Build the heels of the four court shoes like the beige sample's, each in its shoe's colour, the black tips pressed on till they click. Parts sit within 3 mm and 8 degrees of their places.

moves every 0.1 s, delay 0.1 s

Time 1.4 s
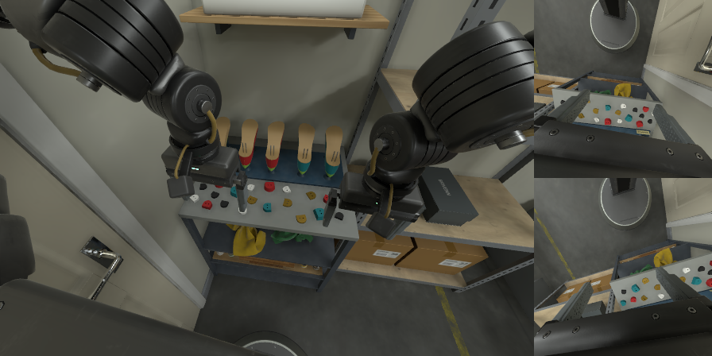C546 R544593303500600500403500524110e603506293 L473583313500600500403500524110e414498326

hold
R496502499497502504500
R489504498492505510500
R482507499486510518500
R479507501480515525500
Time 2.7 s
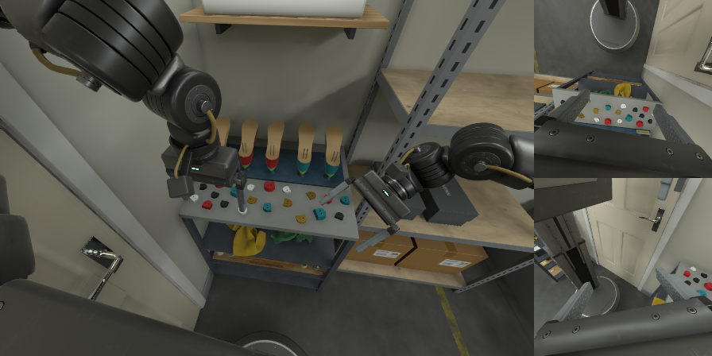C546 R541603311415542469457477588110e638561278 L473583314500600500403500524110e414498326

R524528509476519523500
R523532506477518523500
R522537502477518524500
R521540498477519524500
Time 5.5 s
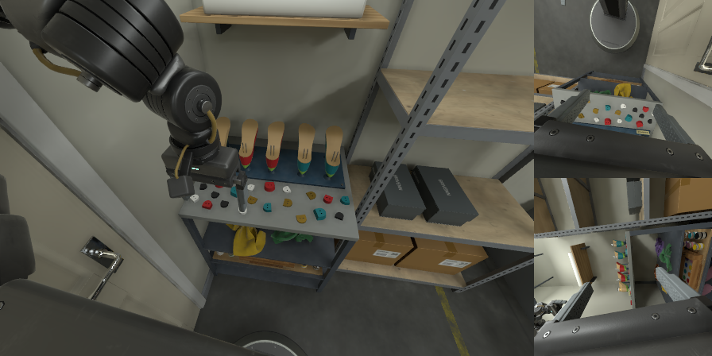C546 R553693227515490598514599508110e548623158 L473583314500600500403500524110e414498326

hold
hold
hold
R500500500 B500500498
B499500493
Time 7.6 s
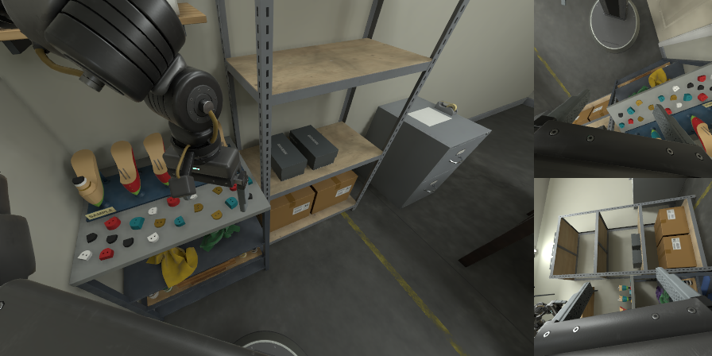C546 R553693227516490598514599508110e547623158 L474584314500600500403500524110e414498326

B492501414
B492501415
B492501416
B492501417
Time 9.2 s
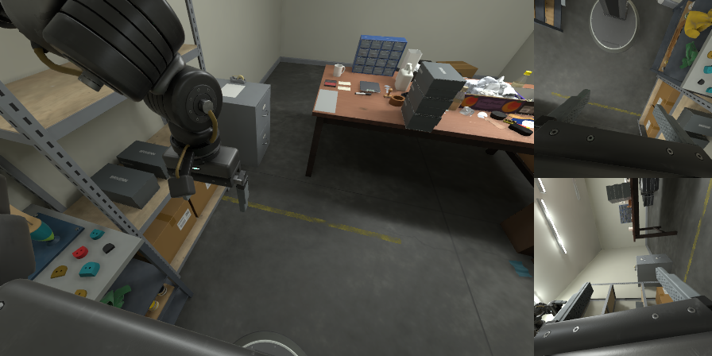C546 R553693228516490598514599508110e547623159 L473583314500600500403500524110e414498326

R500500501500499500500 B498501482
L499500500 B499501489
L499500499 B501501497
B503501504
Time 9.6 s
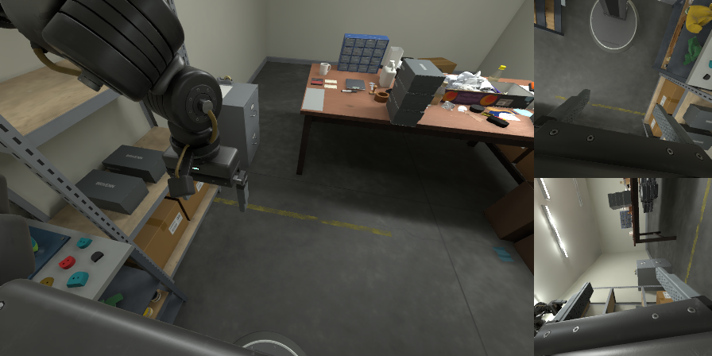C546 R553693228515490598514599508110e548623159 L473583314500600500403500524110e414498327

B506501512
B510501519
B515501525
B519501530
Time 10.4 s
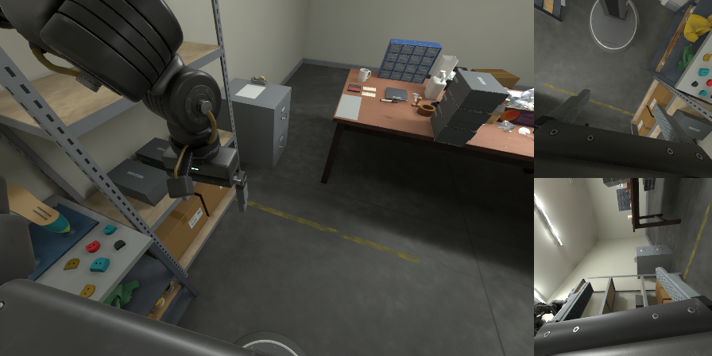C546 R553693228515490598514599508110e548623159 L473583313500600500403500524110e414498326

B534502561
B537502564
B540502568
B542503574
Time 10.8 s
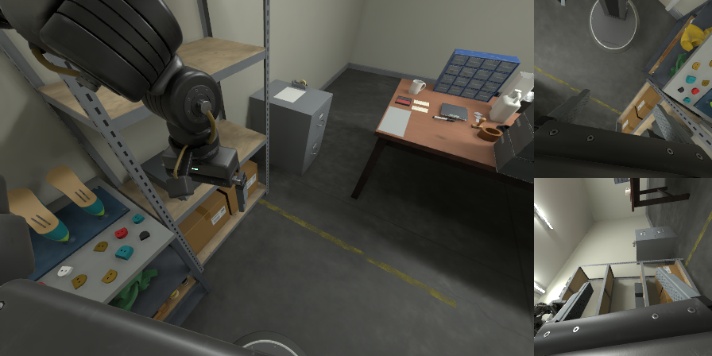C546 R553693228515490598514599508110e548623159 L473583314500600500403500524110e414498327

L499500501 B543503578
R499499501 B543503579
B545504581
B546504583
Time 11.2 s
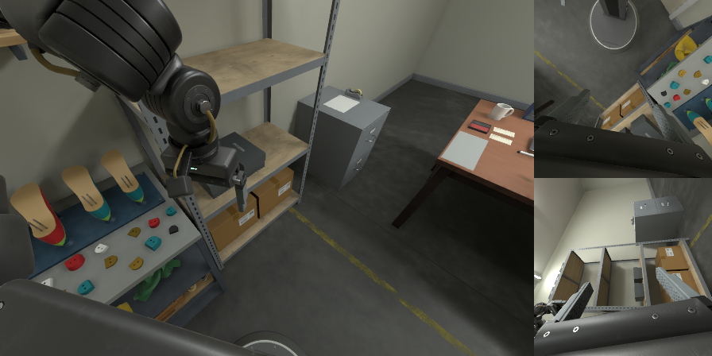C546 R553693228515490598514599508110e548623158 L473583313500600500403500524110e413498326

R500500501 B545504580
B545504581
B545504580
B544503577
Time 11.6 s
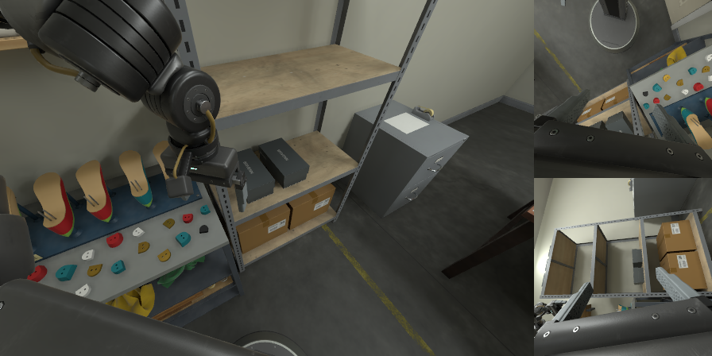C546 R553693228515490598514599508110e548623158 L473583313500600500403500524110e413498326

B543503576
B541503574
B539503571
B537503565
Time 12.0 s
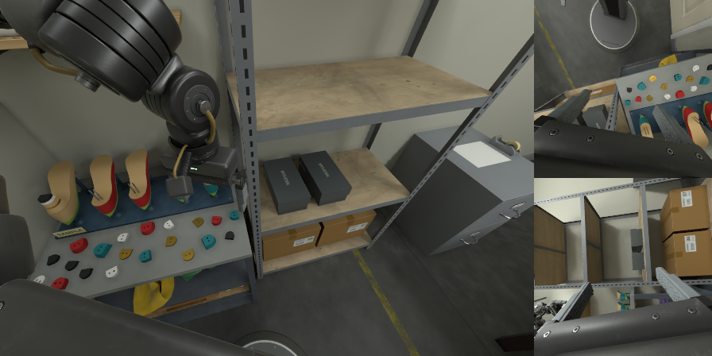C546 R553693228515490598514599508110e548623158 L473583313500600500403500524110e413498326

B534503560
B531502554
B528502548
B525502542
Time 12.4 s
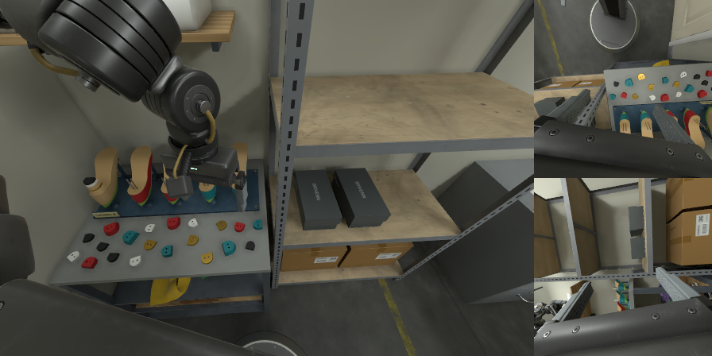C546 R553693228515490598514599508110e548623158 L473583313500600500403500524110e413498326

R500500499 B522501536
L500500499 B518501527
L501500499 B514501522
R500500499 B509501516
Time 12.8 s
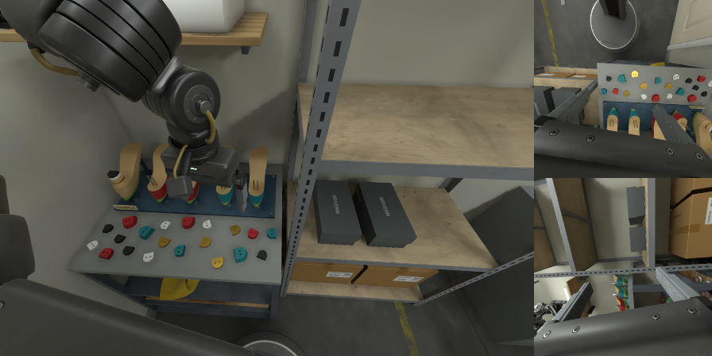C546 R553693228515490598514599508110e548623158 L473584313500600500403500524110e414498326

R500500498 B505501511
hold
hold
hold
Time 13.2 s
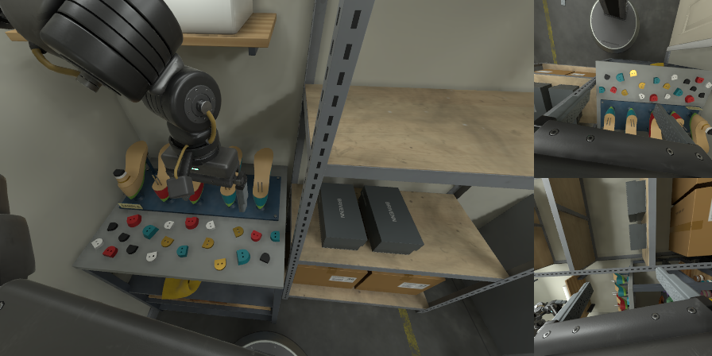C546 R553693228515490598514599508110e548623158 L473583313500600500403500524110e414498326

hold
hold
hold
hold
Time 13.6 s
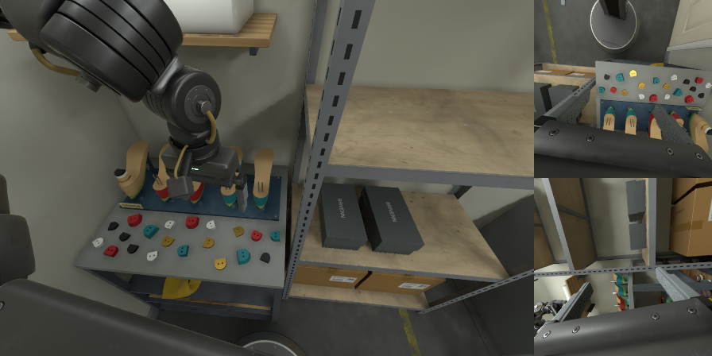C546 R553693228515490598514599508110e548623158 L473583313500600500403500524110e414498326

hold
L494503505500489500497 B500500500
L487508510500477500493
L479512516500464500500
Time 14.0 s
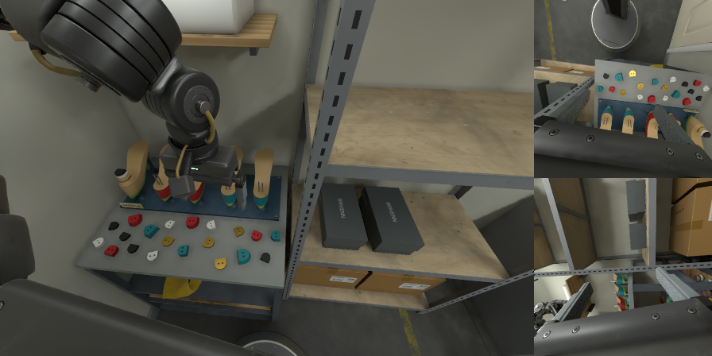C546 R553693228515490598514599508110e548623159 L471585315500600500401500510107e411499327

L474515520501456500491e476506495
L472516522501451500500e473504492
L472515521501451500496e473509494
L472515520501451499500e472516496
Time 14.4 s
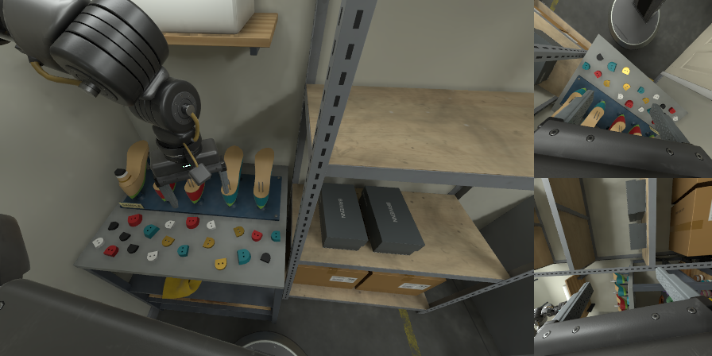C546 R553693228515490598514599508110e548623158 L462590322500600500410500457094e404502325

L473516521501451499495e474517497
L472516522501451500500
L472516522500452500496
L472516522501451499500
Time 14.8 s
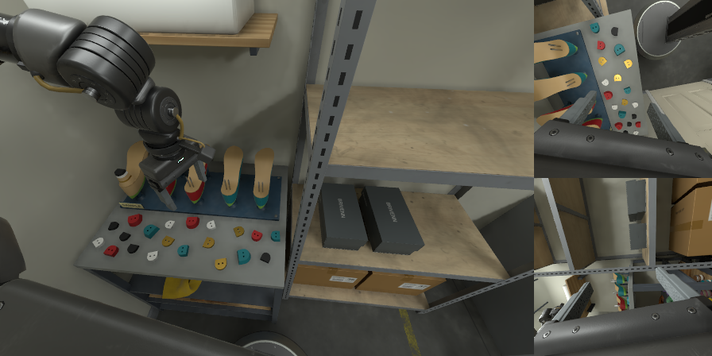C546 R553693228515490598514599508110e548623158 L450597332500600501464501407085e391510324

L472516521501451499495e478518494
L472516521501451499500e479516493
L472515521501451500496e481515494
L473516521500451499500e484517495
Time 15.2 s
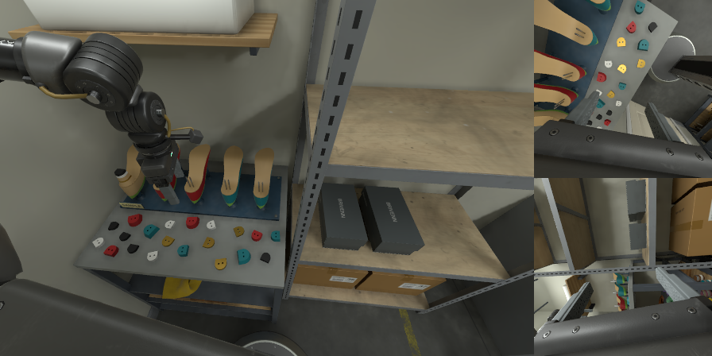C546 R553693228515490598514599508110e548623158 L439604341501600502531502405076e382518322

L473516521500451499496
L473516521501451499500
L473515520501453500500
L478512516501462500500
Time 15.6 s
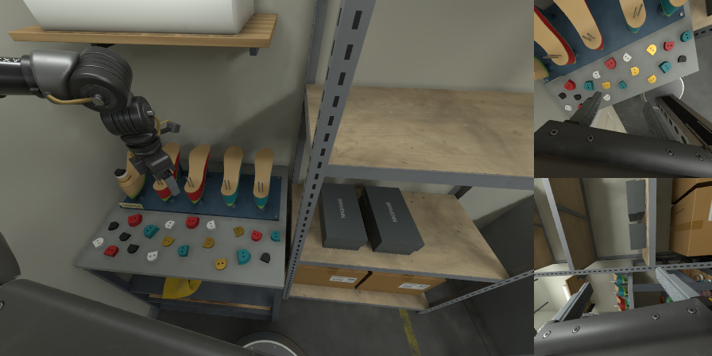C546 R553693228515490598514599508110e548623158 L428610349500600502583501444072e376525320

L484509512501472499500
L492504507501484499500
L498501503500494500497
hold
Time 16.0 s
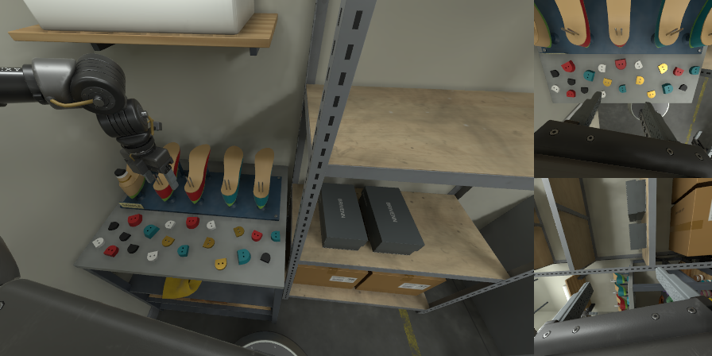C546 R553693228515490598514599508110e548623158 L424612352501600503595500468070e374528319

hold
hold
hold
hold
L485499503500492500500e492500492
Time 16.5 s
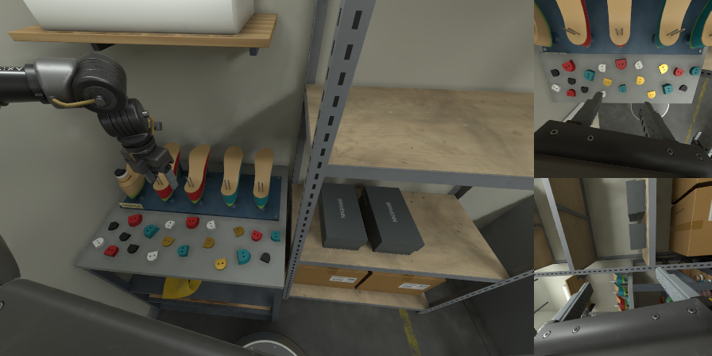C546 R553693228515490598514599508110e548623158 L424612352500600503595501468069e374527319

L469500506500483500497e482504484
L453510509500470499500e476515480
L447524511500460499500e477521482
L448540511500454499500e482526487
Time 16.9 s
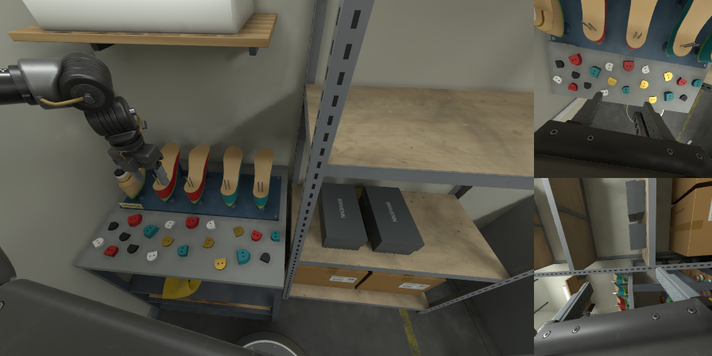C546 R553693228515490598514599508110e548623159 L411614355501600503600499496066e366532313

L454549510500451500500
L459553508499452500500
L460554508499451500500
L460554509500451500497e495532499
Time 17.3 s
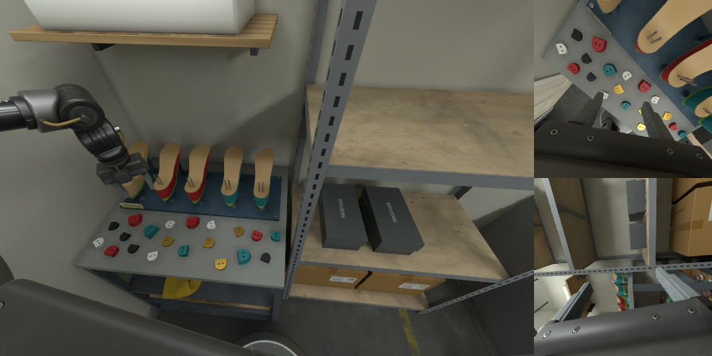C546 R553693228515490598514599508110e548623158 L393634359500600501581499558066e363543311

L459555509500451500500
L459555509500451500500
L460555509500451500500
L461553509500452500500
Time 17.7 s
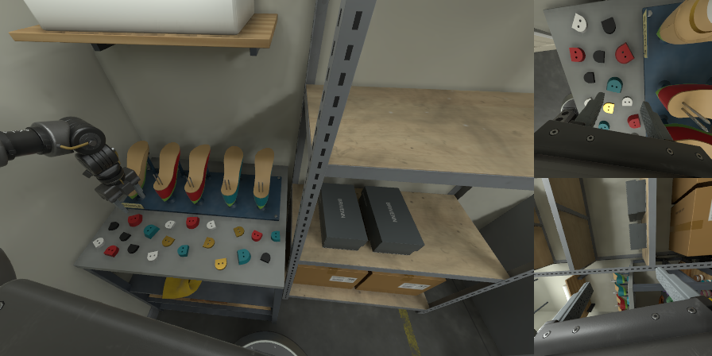C546 R553693228515490598514599508110e548623158 L377655363500600500528500596063e364555313

L463552508500454500500
L472545507501465501500
L483536505501478501500
L494520503501490500500
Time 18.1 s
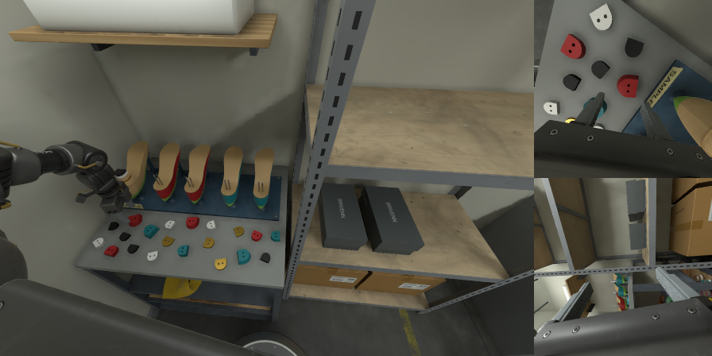C546 R553693228515490598514599508110e548623158 L363674365499600499473501596063e369568317

L499508501
hold
hold
hold
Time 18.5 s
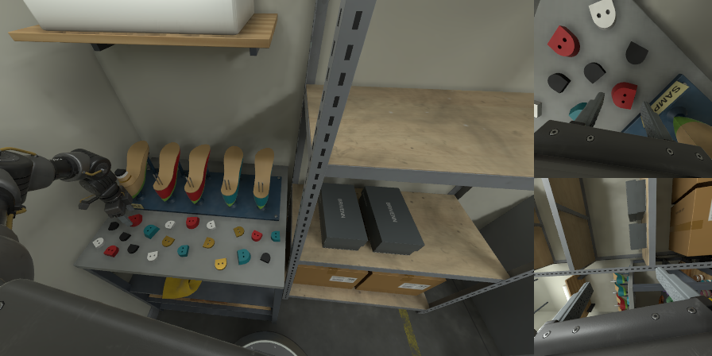C546 R553693228515490598514599508110e548623159 L362678366500600500468500595063e370569318

L501510500
L501520500
L502524500
L501521501500499500482
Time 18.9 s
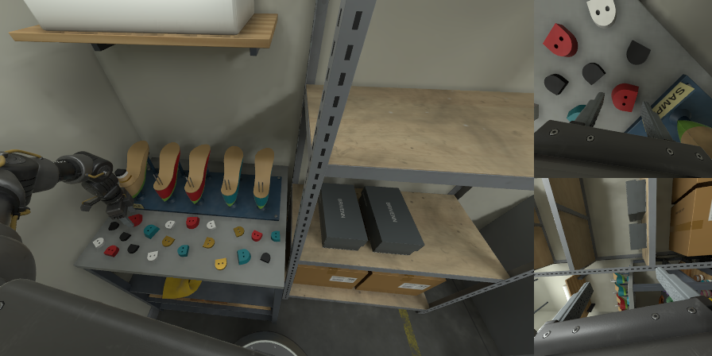C546 R553693228515490598514599508110e548623159 L362683366500600500468500595063e373574319

L501513500
L500505500
hold
hold
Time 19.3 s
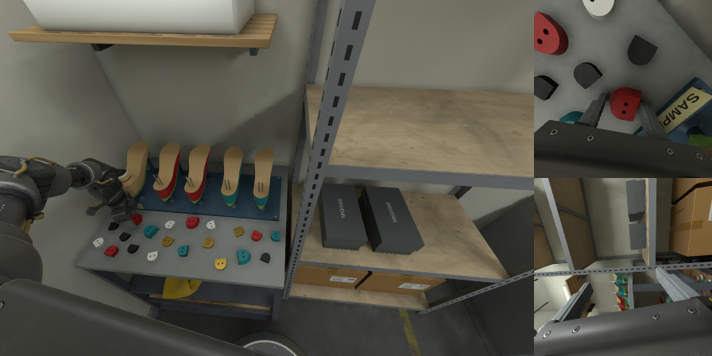C546 R553693228515490598514599508110e548623159 L362687366500600500467500594048e374576320

hold
L500501499500501500496
hold
hold
hold
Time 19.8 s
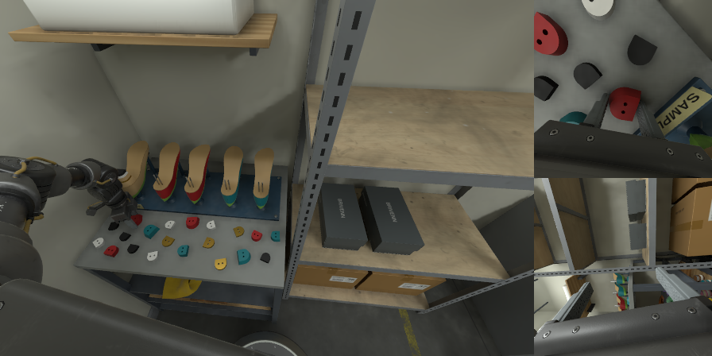C546 R553693228515490598514599508110e548623159 L363687366500600500468500595048e374576319

L500485500
L500467500
L500447500e479460490
L500436499
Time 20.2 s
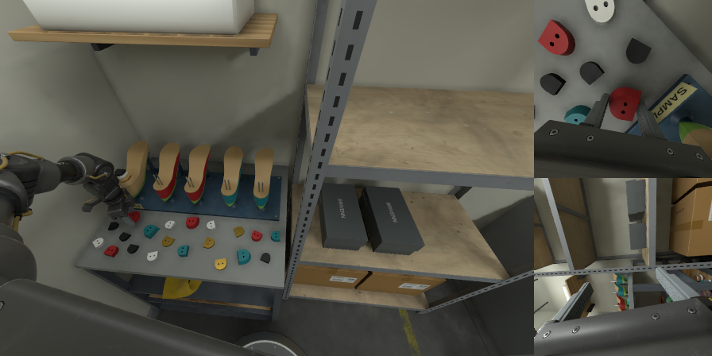C546 R553693227515490598514599508110e548623158 L363676366500600500468500595048e369568317

L500431499
L501430501
L507433505499503500500
L516439512499509500500
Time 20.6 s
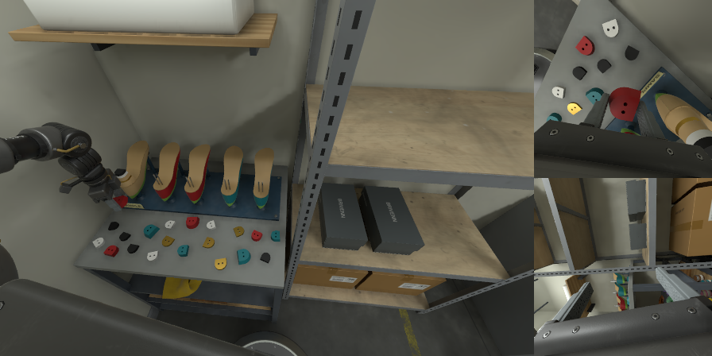C546 R553693228515490598514599508110e548623159 L363649367500600501469499595048e362554311

L531456524499518500500
L545476536499525500500
L553494543499525501500e543492544
L553503543500521501500e546496542
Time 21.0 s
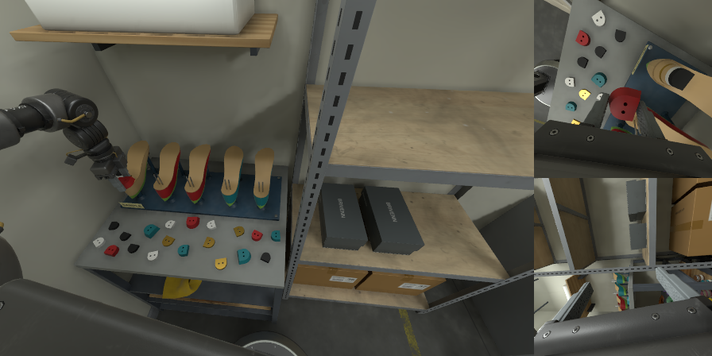C546 R553693228515490598514599508110e548623158 L379637379500600499497501600048e373548322

L544505536501514500500
L532504525501507499500
L516502512501503500500
L506501504500501500500
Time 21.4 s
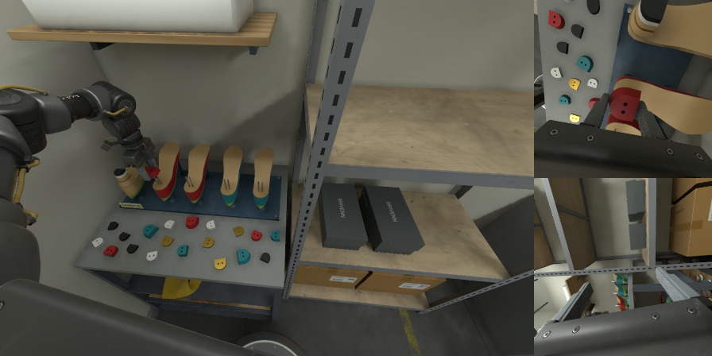C546 R553692227515490598514599508110e548622158 L392639389500600500511500599048e385548332

hold
hold
hold
L501501501
L501504501
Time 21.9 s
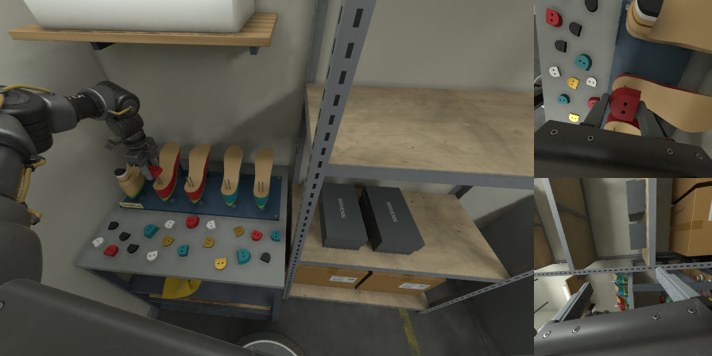C546 R553692228515490598514599508110e548622158 L392639389500600500511500599048e386548332

L500509501
L500515500
L500523500
L500529500
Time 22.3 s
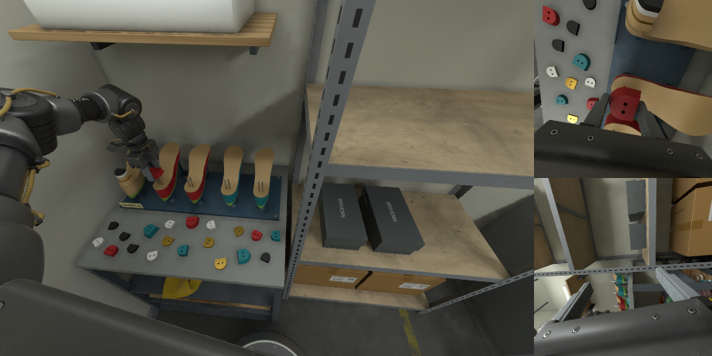C546 R553692228515490598514599508110e548622158 L393643390500600500511500599048e388552333

L500530500
L500526500
L500517500
hold
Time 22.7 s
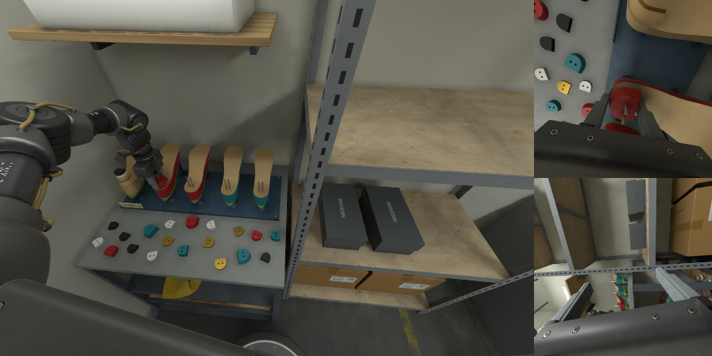C546 R553692228515490598514599508110e548622158 L393654390500600499511501599048e390558334

hold
hold
L500501500500499500513
hold
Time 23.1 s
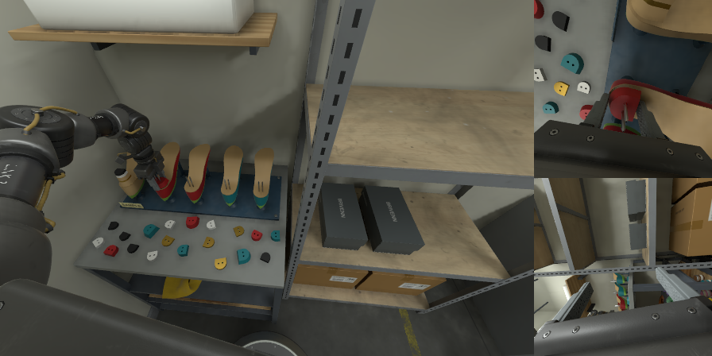C546 R553692228515490598514599508110e548622158 L392655390500600500511500599048e389558334

hold
L500502504500500500500
hold
hold
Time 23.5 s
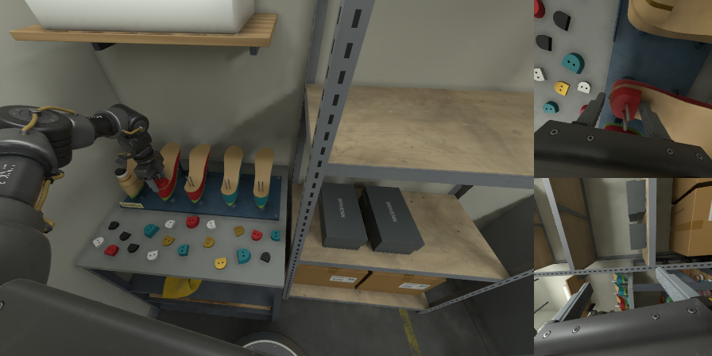C546 R553692228515489598514599508110e548622158 L392654390500600500510500599060e389558334

hold
L500486502
L501469500
L504455488500501500500
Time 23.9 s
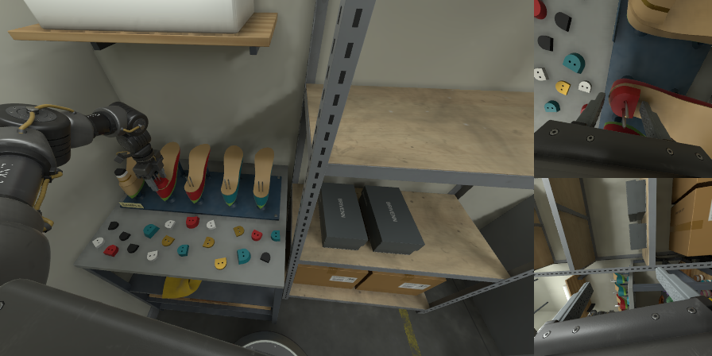C546 R553692227515490598514599508110e548622157 L393649389500600500510500599061e388555333

L507455472500502500497e470468478
L510475454500505500500
L512502442499508500500
L513527440499511500497
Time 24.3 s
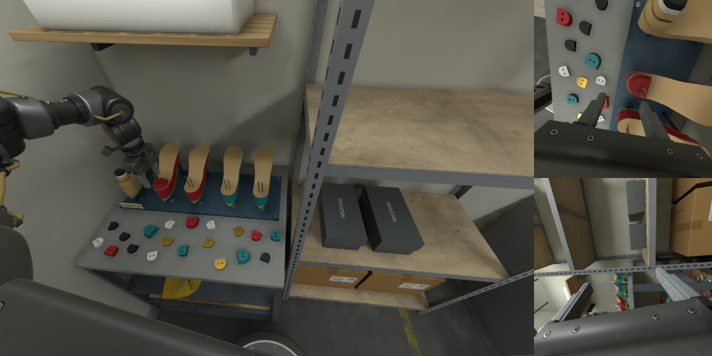C546 R553693228515489598514599508110e548623159 L396640375499600501516499599058e373547323

L514539443499513499496
L514544444499513499500
L514545446500513499500
L512550454500511499500e495521493
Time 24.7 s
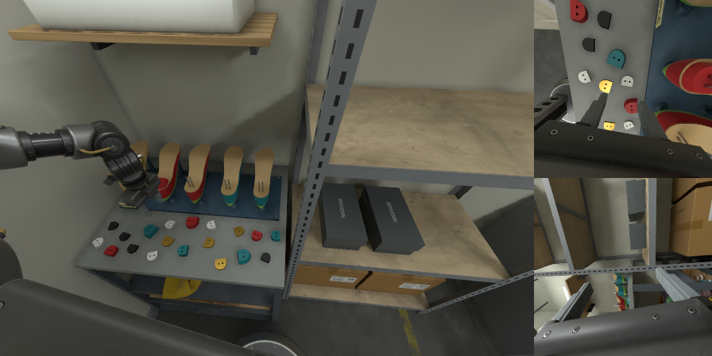C546 R553693228515490598514599508110e548622158 L401656352500600500533500594054e365555314

L508554465500508500500e502523500
L504550481500504500500e508523506
L502541493e509520507
L500523500
